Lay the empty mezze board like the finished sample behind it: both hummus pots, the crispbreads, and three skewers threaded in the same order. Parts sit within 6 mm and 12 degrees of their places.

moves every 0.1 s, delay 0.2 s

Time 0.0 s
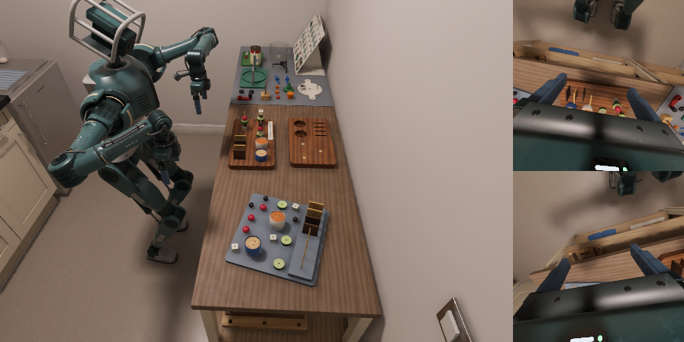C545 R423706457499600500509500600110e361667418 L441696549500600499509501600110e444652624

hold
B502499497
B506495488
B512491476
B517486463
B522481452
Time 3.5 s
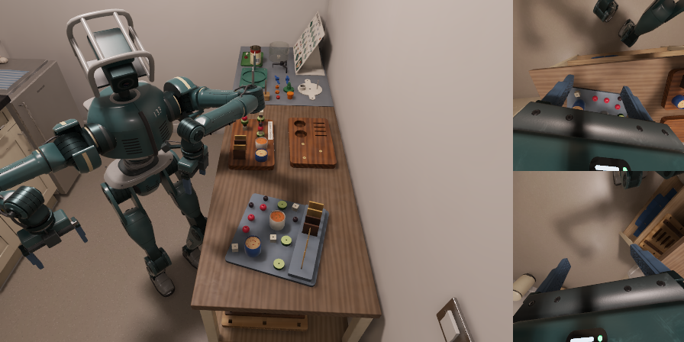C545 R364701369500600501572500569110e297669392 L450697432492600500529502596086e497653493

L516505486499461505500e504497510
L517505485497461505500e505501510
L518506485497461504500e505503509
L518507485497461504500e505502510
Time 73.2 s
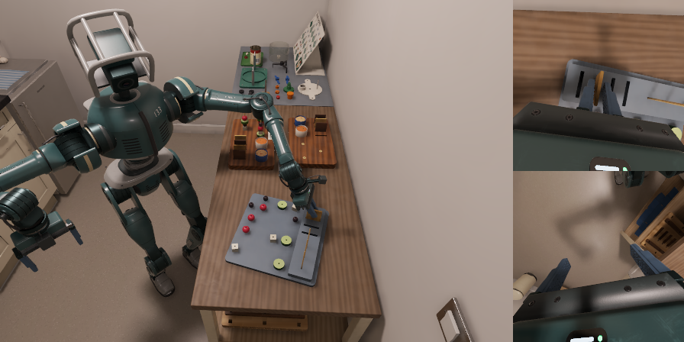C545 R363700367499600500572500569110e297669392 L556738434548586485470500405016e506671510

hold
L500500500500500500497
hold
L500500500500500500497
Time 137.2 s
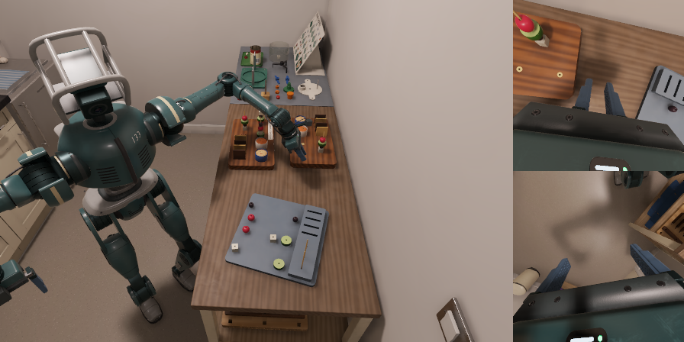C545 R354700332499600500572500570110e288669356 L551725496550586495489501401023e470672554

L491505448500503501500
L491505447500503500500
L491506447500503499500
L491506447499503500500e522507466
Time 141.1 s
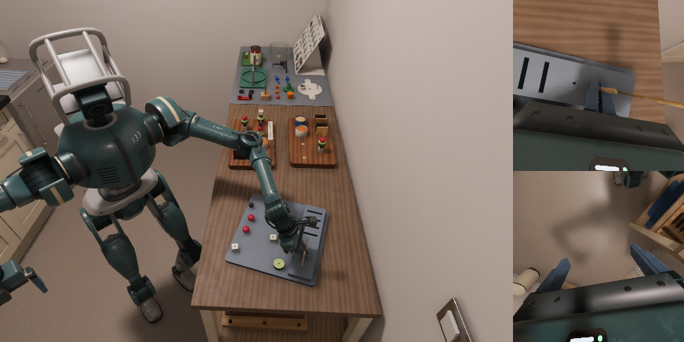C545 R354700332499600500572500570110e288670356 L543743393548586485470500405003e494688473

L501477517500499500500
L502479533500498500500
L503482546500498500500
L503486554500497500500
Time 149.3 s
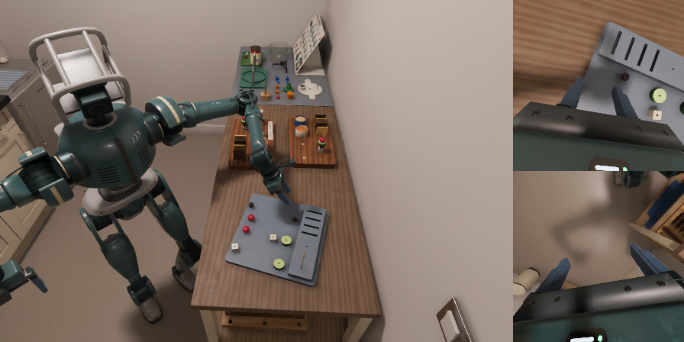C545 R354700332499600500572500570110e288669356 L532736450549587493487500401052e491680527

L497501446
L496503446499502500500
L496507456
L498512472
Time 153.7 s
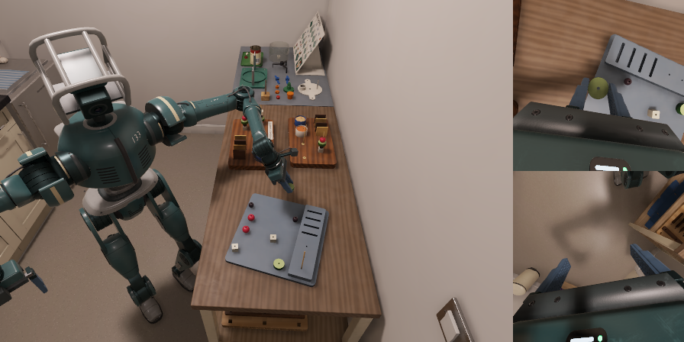C545 R354700332499600501572500570110e288669356 L534728461550586493488500401035e486677537

L506493552500498500500
L506492553e467496530
L506492552500498500500e467499526
L506492552
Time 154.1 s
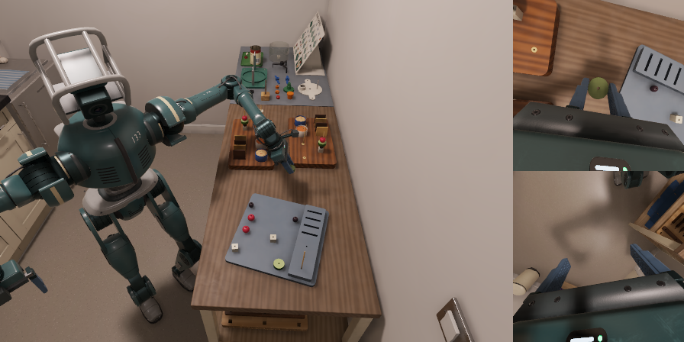C545 R354700332499600501572500570110e288669356 L537725481550586495489500401035e473673552

L506492551501499500500
L506492552501498500500
L505493552500498500500
L505492553500498500500e476502511
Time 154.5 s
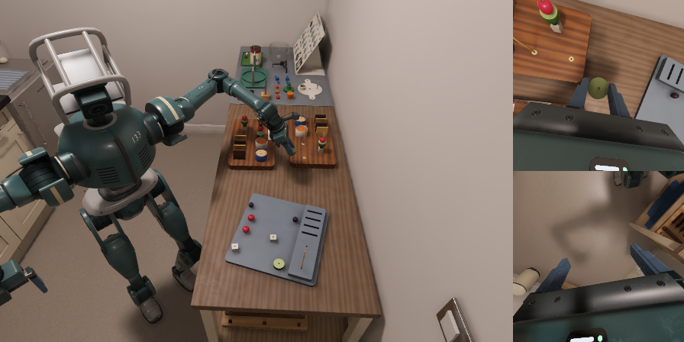C545 R354700332499600501572500570110e288669356 L540721507550586496492500400035e459672562

L506492552
L507493551500499500500
L507493549500498500500
L510494540
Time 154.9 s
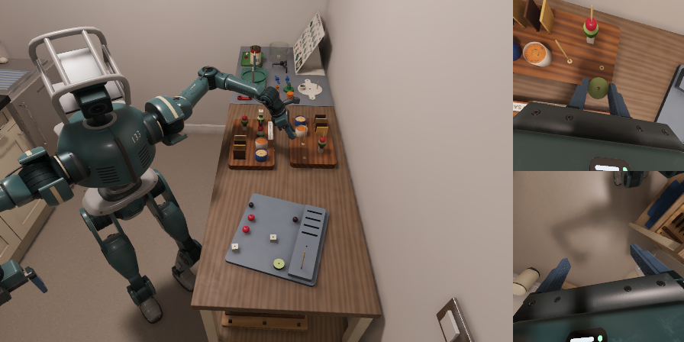C545 R354700332499600500572500570110e288669356 L542718530550586497494500400035e448671567

L513497528
L513500514
L511501504
L506501500
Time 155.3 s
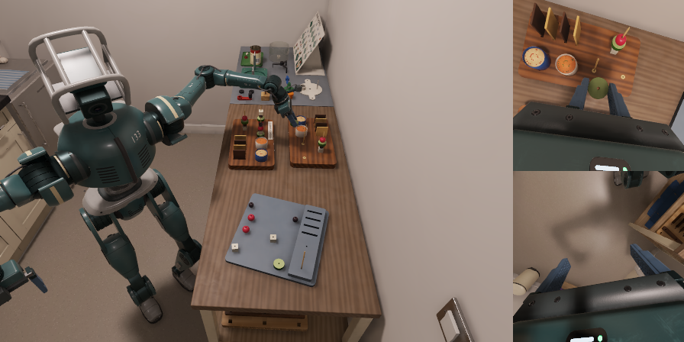C545 R354700332499600500572500570110e288669356 L545715546550586498496500400035e446671568

hold
hold
hold
L508500500
L516500499e515504494
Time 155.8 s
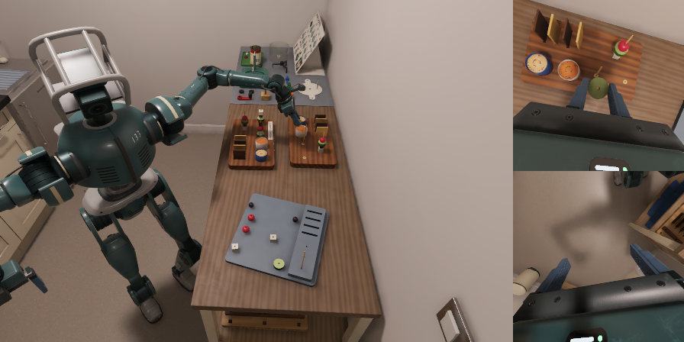C545 R354700332499600500572500570110e288669356 L549716549550586498496500400035e448671567

L521501498e519506492
L521501499
L516502500
L509504500
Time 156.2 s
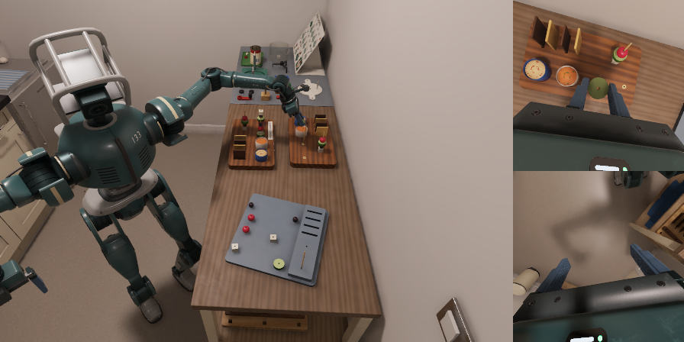C545 R354700332499600501572500570110e288670356 L555716548550586498496500400035e454673565

L504505500
L501506500
L500504500
hold
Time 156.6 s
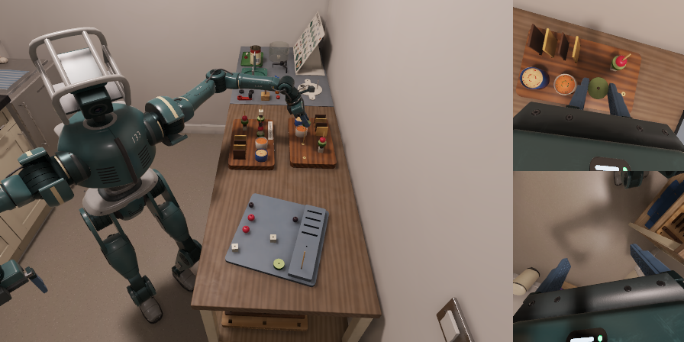C545 R354700332499600500572500570110e288669356 L559718548550586498496500400035e458673562

hold
L499508500
L499518500
L499527500
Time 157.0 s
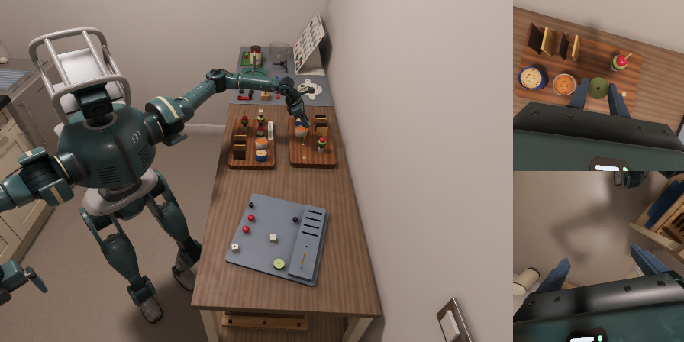C545 R354700332499600500572500570110e288669356 L559719548550586498496500400035e458673562

L499531500
L499533500
L499533500
L499531500
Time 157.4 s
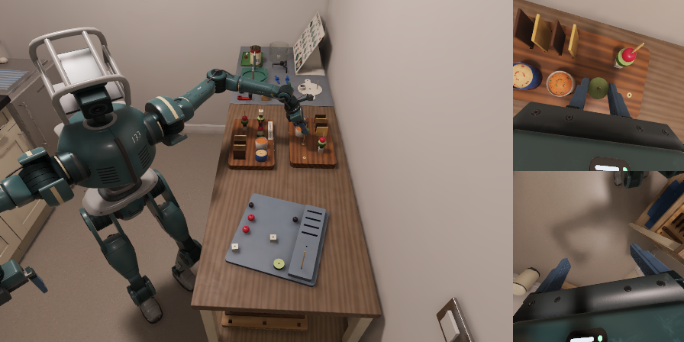C545 R354700332499600500572500570110e288669356 L559727548550586498496500400035e458673562

L499527500e505504498
L499519500e503505499
L500510500
L500505500
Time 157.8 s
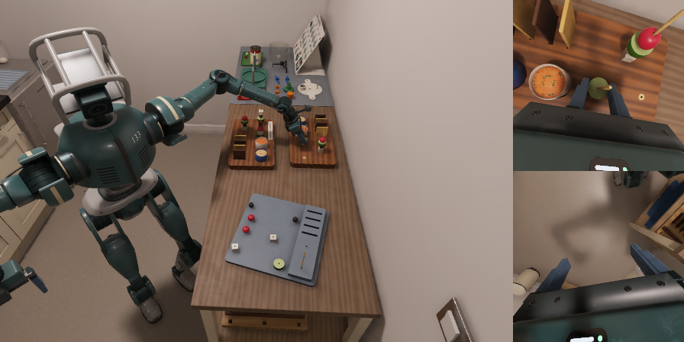C545 R354700332499600500572500570110e288669356 L559741548550586498496501400035e460674561

hold
hold
L500501500500500501514
hold
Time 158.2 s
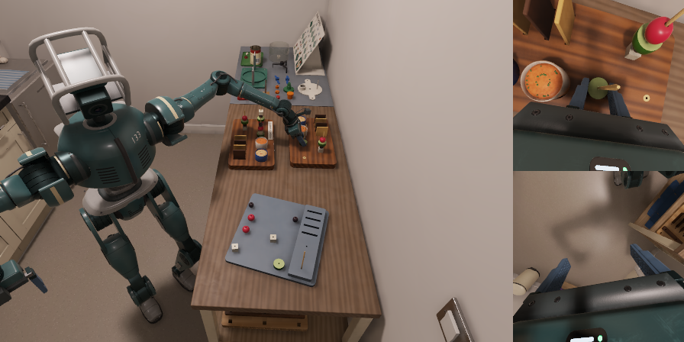C545 R354700332499600500572500570110e288669356 L559745548551586498496500400035e461674561

L500500500500500500500
hold
L496496500
L489490500
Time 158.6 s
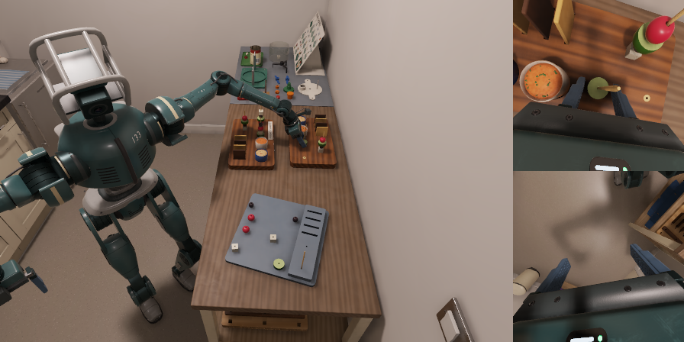C545 R354700332499600500572500570110e288669356 L559746548550586498496500400049e461674561

L482485499
L478482495
L477484484
L476487470e486497506
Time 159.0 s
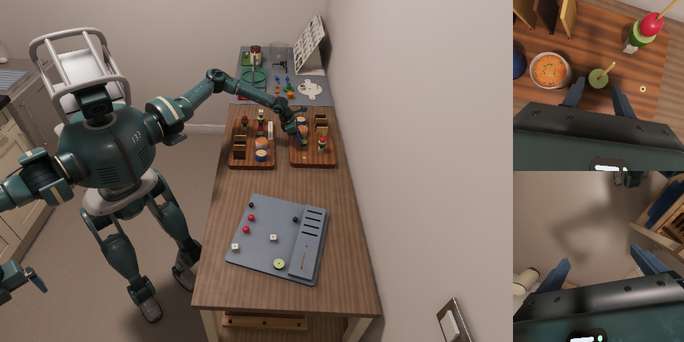C545 R354700332499600500572500570110e288669356 L553741548550586498496500400049e456673563

L476489459500500500488
L476489455
L476490454
L477491453e505501498
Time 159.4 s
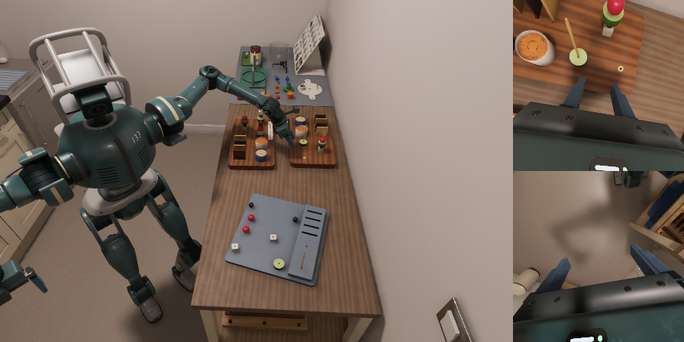C545 R354700332499600500572500570110e288670356 L544735536551586498496501400046e449671566

L480492452e512504495
L482493451e517503493
L484495450e523503490
L487497449e530506485
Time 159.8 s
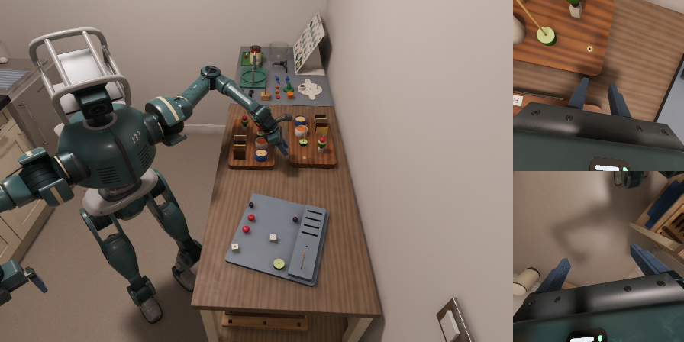C545 R354700332499600500572500570110e288669356 L534731516551586499496501400037e451671566

L491498449
L493500448
L494500447
L494500447
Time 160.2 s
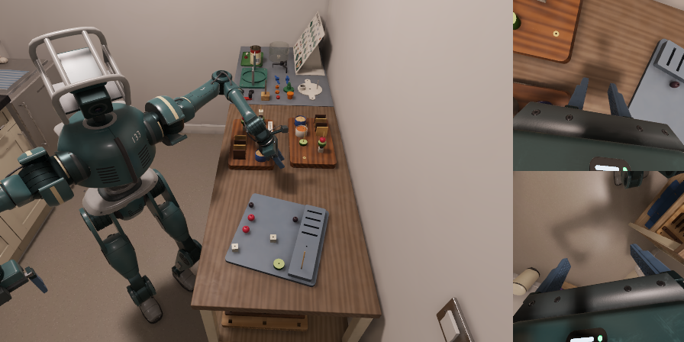C545 R354700332499600500572500570110e288669356 L528730494551586498496500400037e464673559

L495500448
L495500448
L494500447
L494500447
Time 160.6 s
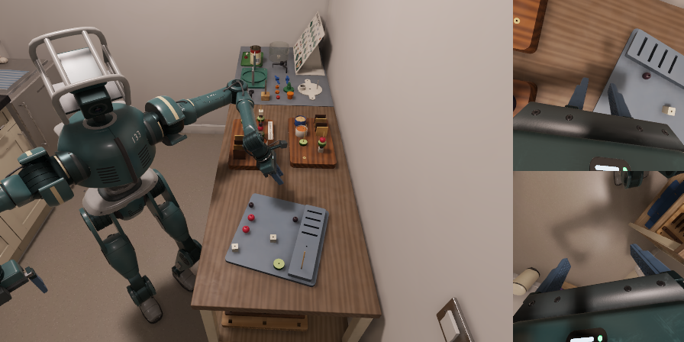C545 R354700332499600500572500570110e288669356 L526730468550586498496500400037e480675544

L494500448
L494501448
L493504448
L493507449e511505447
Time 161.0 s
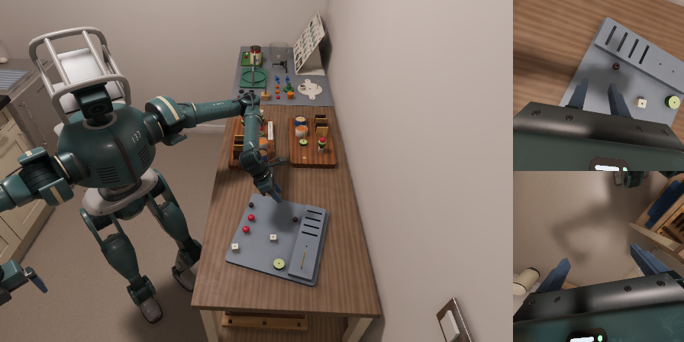C545 R354700332499600500572500570110e288669356 L523730447550586498496500400037e493678523

L492511451e507505449
L490516453e503508452
L491520463e500510462
L495520478
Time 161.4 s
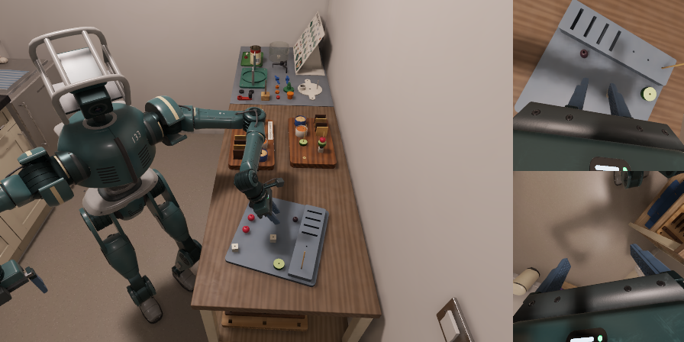C545 R354700332499600500572500570110e288669356 L519734422550586499496500400037e498680500

L498515492
L499507498
hold
L500500500
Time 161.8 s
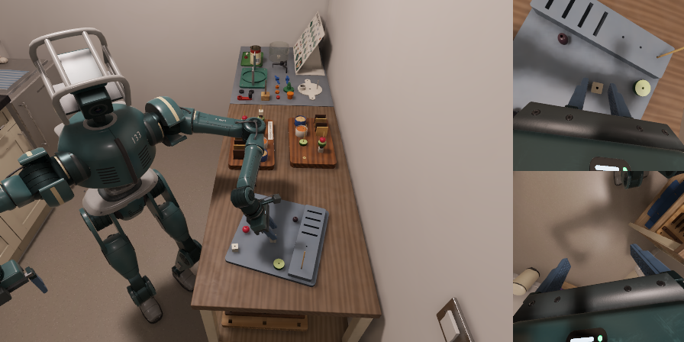C545 R354700332499600500572500570110e288670356 L517741414550586498496500400037e498684489

hold
L500503500
L500509500500499500500
L500513500500499500497
L500514500
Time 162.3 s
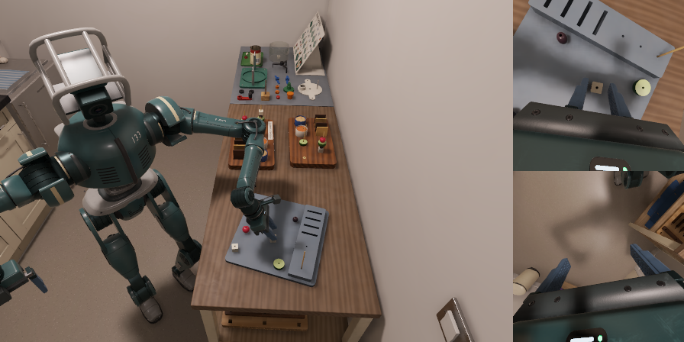C545 R354700332499600500572500570110e288670356 L517742414550586498496500400037e498685489

L500514500500500500497
L500513500
L500509500
hold
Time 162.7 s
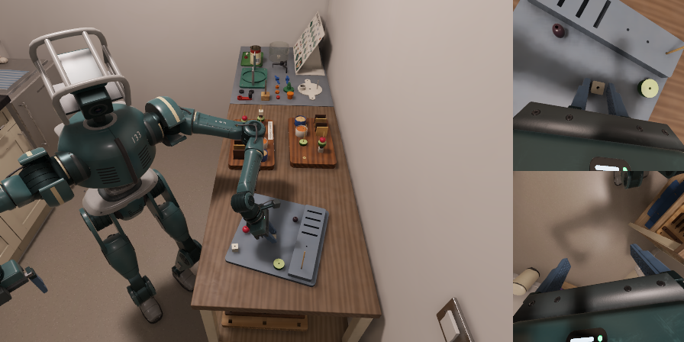C545 R354700332499600500572500570110e288670356 L517747414550586499497500400030e497687488

hold
L500500500500500500497
hold
L500500500500500500497
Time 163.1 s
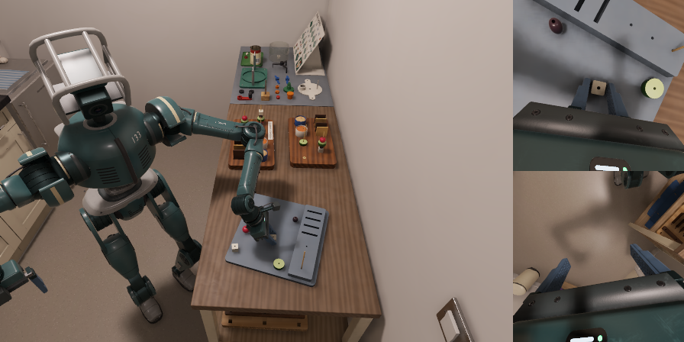C545 R354700332499600500572500570110e288670356 L517750414550586499497500400030e497688488

hold
L500500500500500500497
hold
L500500500500500500497
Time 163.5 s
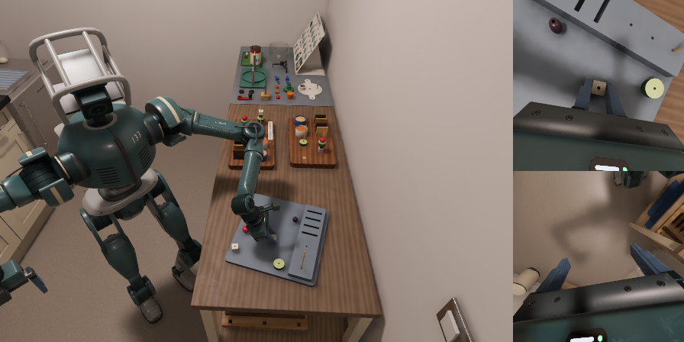C545 R354700332499600500572500570110e288670356 L517750414550586499497500400024e497688488

hold
hold
hold
L500490501
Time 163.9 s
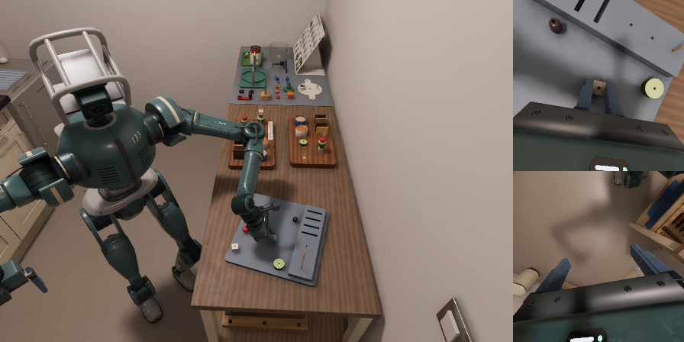C545 R354700332499600500572500570110e288670356 L517750414550586499497500400020e497688488

L501479504
L503473513
L505473525
L508476537
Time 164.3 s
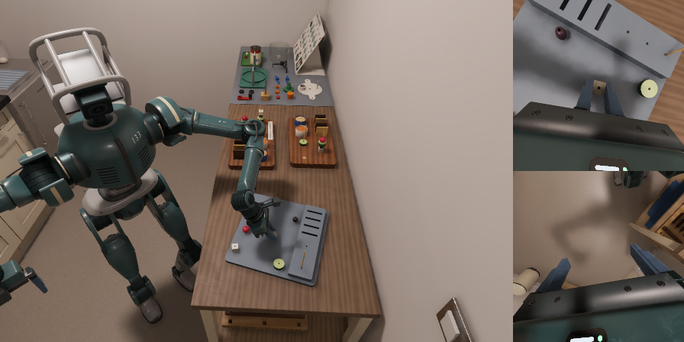C545 R354700332499600501572500570110e288670356 L518744415550586499497500400020e497687489

L510480545
L511483549e493488550
L511487550e490487551
L511491551
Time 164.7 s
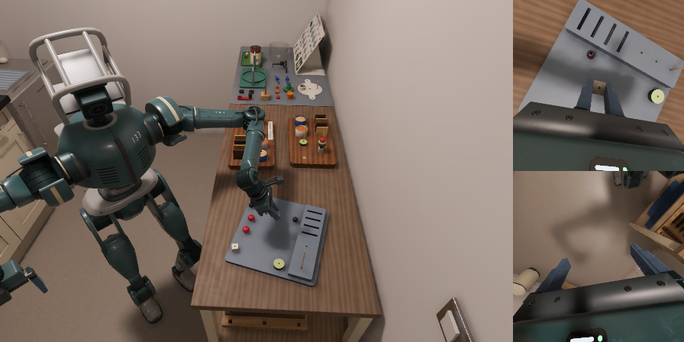C545 R354700332499600501572500570110e288670356 L521734432550586498497500400020e497682505

L511492551
L511491551
L511493551
L511493551
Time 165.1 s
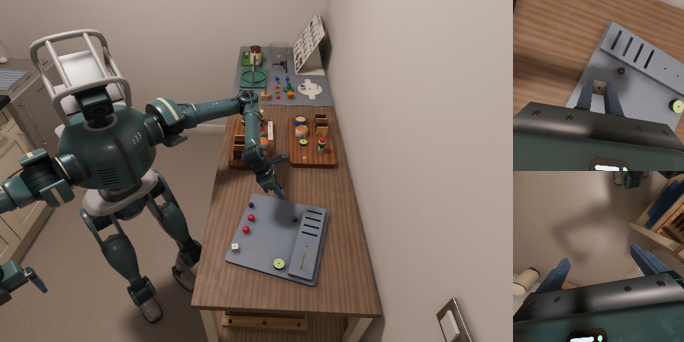C545 R354700332499600501572500570110e288670356 L526729454550586498497500400020e491678527

L511492551e469491539
L511492552
L511492552
L511493551
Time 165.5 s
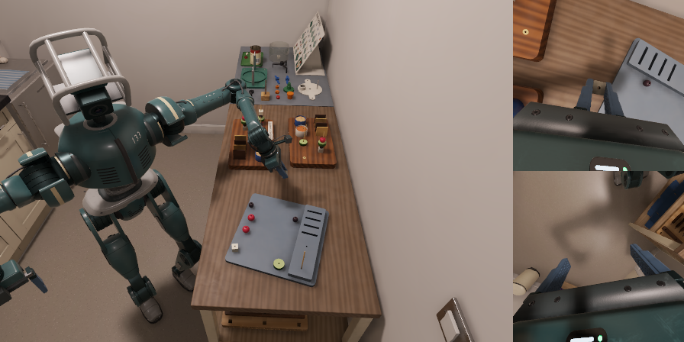C545 R354699332499600500572500570110e288670356 L531726477550586498497500400020e479675546

L512492551
L512492551
L511492551e470499518
L511492551e474503514
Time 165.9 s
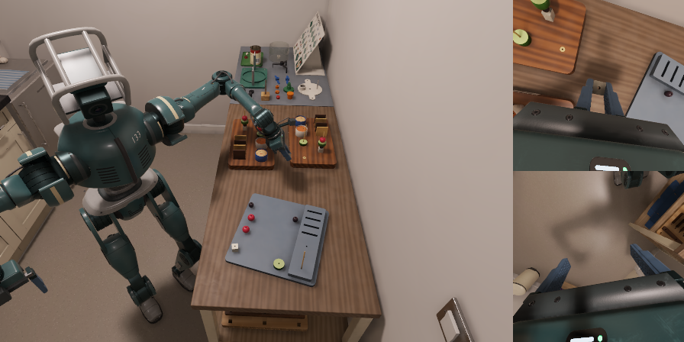C545 R354700332499600501572500570110e288669356 L536723499550586498497500400020e464673559

L511492551
L511492551
L511492551
L512493550
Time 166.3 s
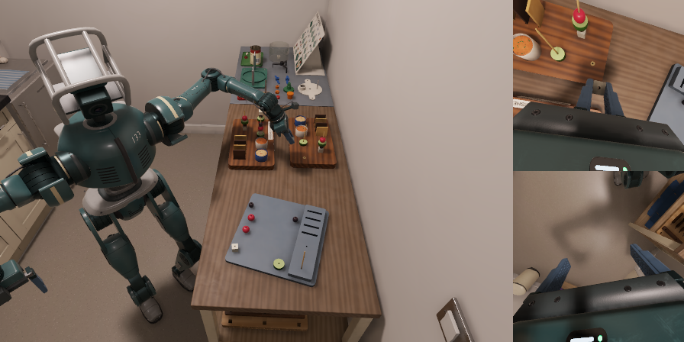C545 R354700332499600500572500570110e288669356 L540719519550586498497500400020e452673565

L513493548e492503503
L514495539e500504500
L515498527e506503498
L514500513501501500500
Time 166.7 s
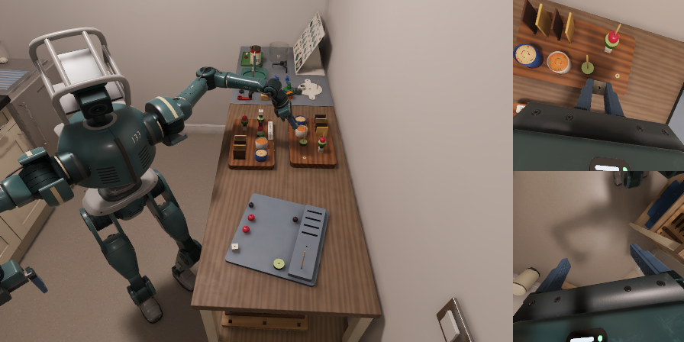C545 R354700332499600501572500570110e288670356 L546716543550586499497500400020e447673567

L511501504
L506501500
hold
hold
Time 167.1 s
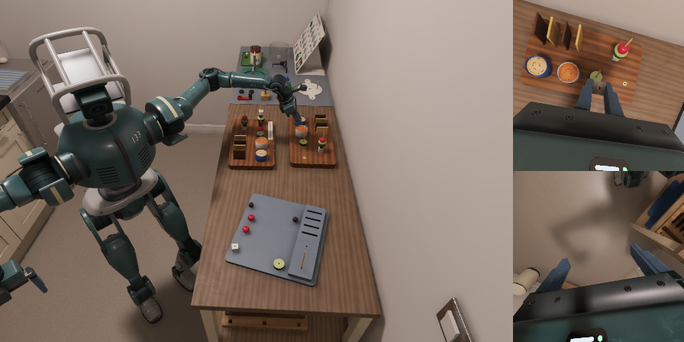C545 R354700332499600500572500570110e288669356 L551716548550586499496501400020e450673566

L507500500
L514500500
L517501499
L516501499
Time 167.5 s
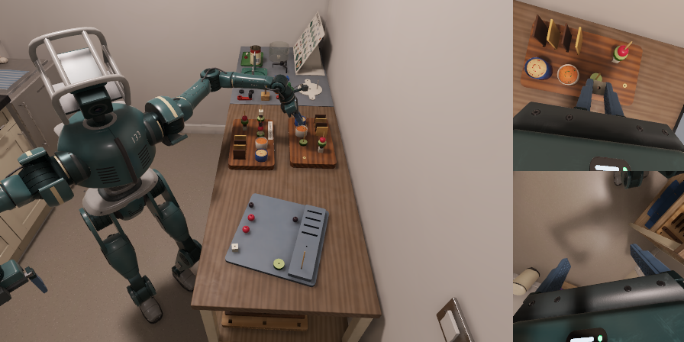C545 R354700332499600500572500570110e288669356 L553716548550586499496501400020e452673566

L511502500
L505504500
L502505500
L501505500
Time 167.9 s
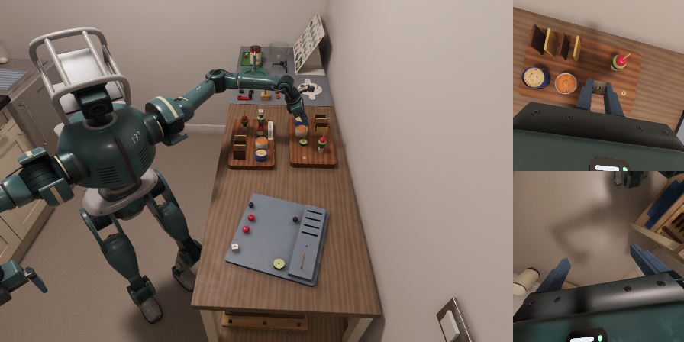C545 R354700332499600500572500570110e288669356 L559717548550587499496501400020e457673563

hold
L499501500
hold
hold
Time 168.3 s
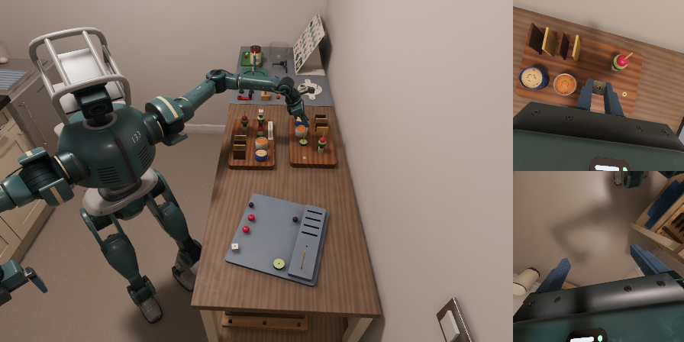C545 R354700332499600500572500570110e288669356 L559718548550586499496501400020e458673562

L500511500
L500522500499500500500
L499530500
L499535500e502504500
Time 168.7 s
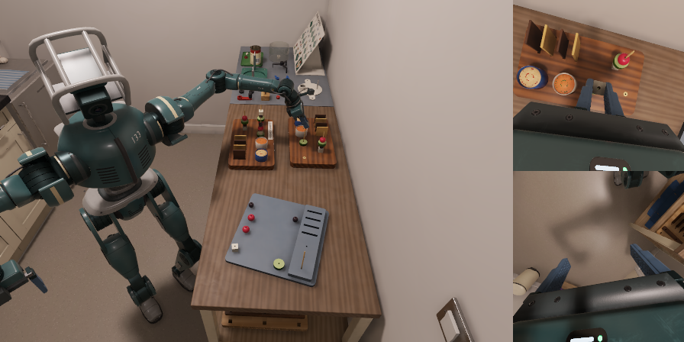C545 R354700332499600500572500570110e288669356 L559722548550586499496501400020e458673563

L499536499e504504499
L499533499e504502499
L499524500e503501499
L499514500e503501499
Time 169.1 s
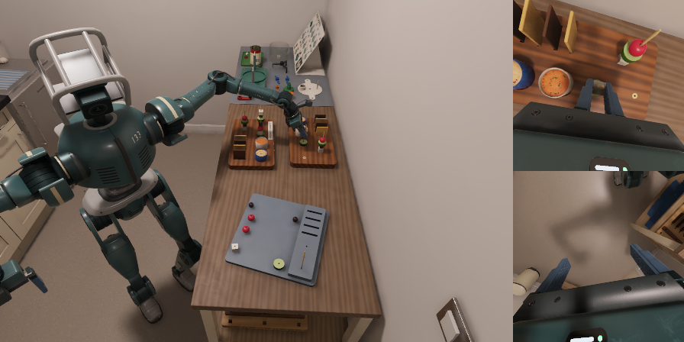C545 R354700332499600501572500570110e288670356 L559736548550586498496500400020e458674562

L499506500e502500500
Le501500500
hold
hold
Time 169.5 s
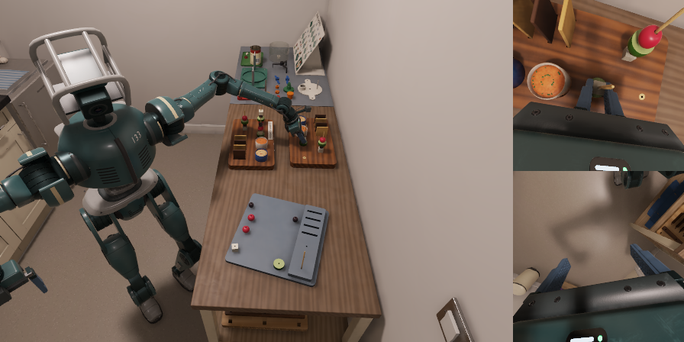C545 R354700332499600500572500570110e288670356 L558742548551586498496500400020e459675562

L500500500500500500513
hold
hold
hold
L496496501
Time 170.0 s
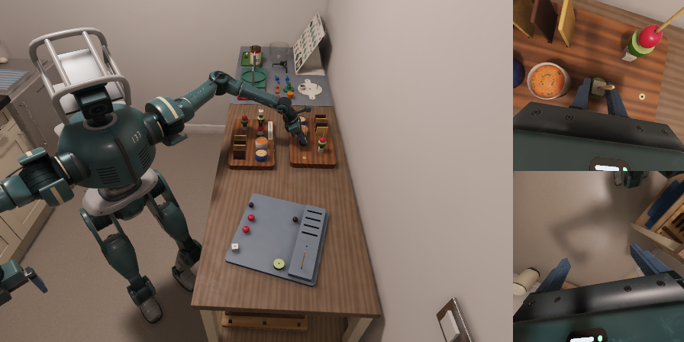C545 R354700332499600500572500570110e288670356 L558742548551586498496500400033e459675562

L488490501
L480485498
L475483494
L471486485e474497511
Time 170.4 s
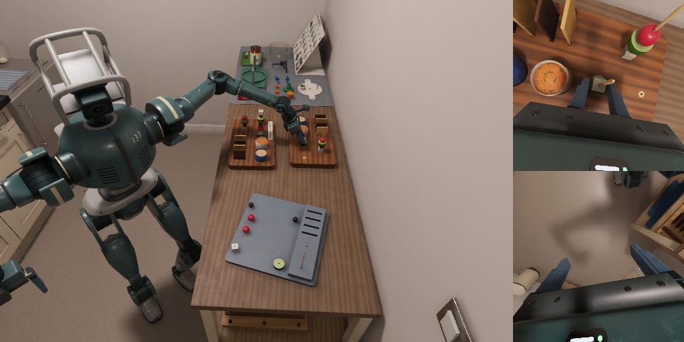C545 R354700332499600500572500570110e288670356 L556740548550586498496500400033e457674563

L466492473500501500500e476497509
L464496464500502500509e480498507
L464499460
L467500457500501501500
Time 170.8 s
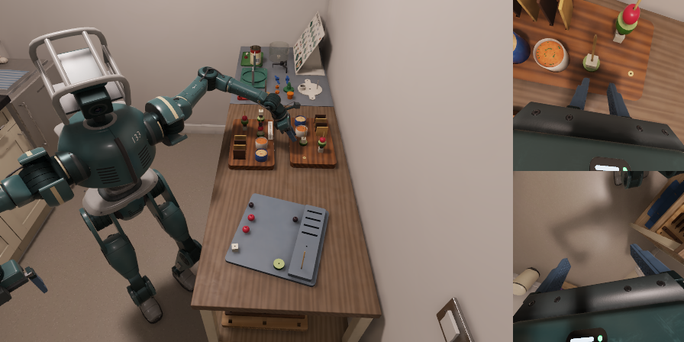C545 R354700332499600500572500570110e288669356 L543734542551586498496500400033e446672568

L470501454500502501500
L473501452e509502497
L477501450499502500500e515506495
L480501449499502500500
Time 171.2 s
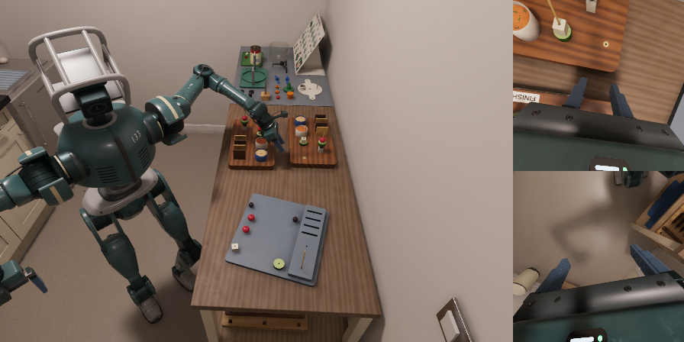C545 R354700332499600500572500570110e288669356 L529734523550586497493501400042e443670569

L481502449500502501500
L482502449500502500500
L482502448500502500500
L482502449
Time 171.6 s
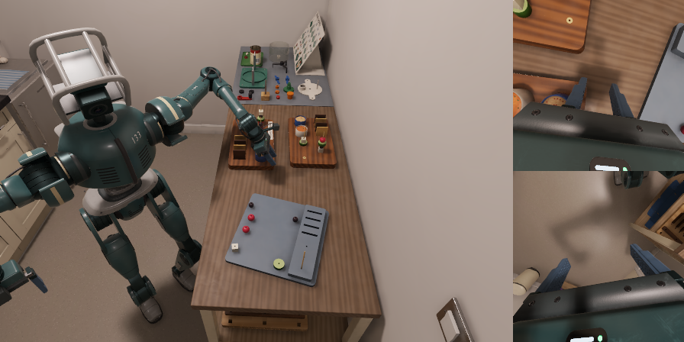C545 R354700332499600500572500570110e288670356 L520734501550586496491500400042e452672565

L482502449500502500500
L482502449
L482501449499502501500
L482501448
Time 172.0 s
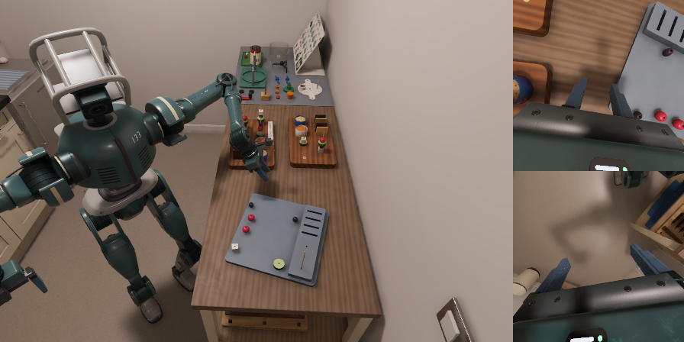C545 R354700332499600500572500570110e288670356 L512735478550586494488501401042e471674554

L482502449500502500500e538503446
L482503449e533502442
L483504450500502500500e526504442
L484509459500502500500
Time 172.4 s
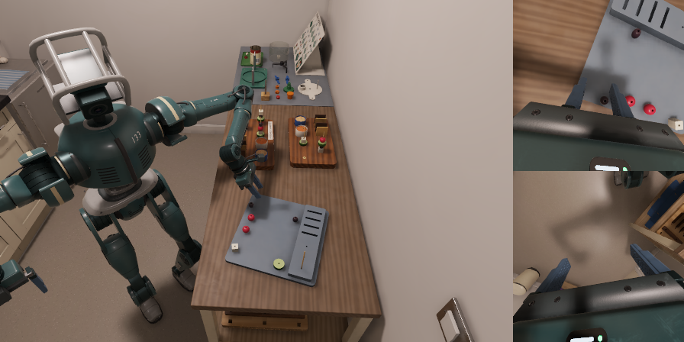C545 R354700332499600500572500570110e288669356 L504736456550587493486500401042e488677533

L490513474
L495512487
L499506495
hold
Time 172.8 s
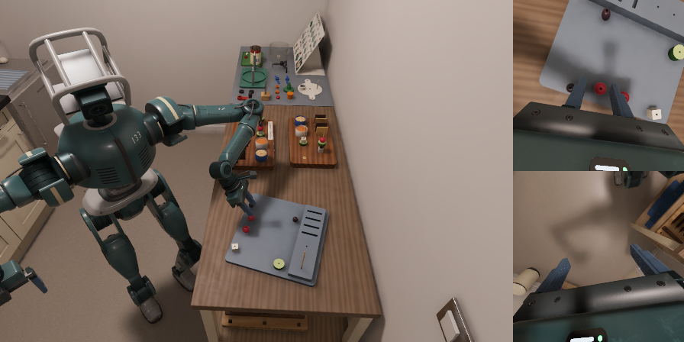C545 R354700332499600500572500570110e288670356 L497740438550586492484500401042e496679512

hold
L500505500500501501500
L500511499500501501497
L500514499
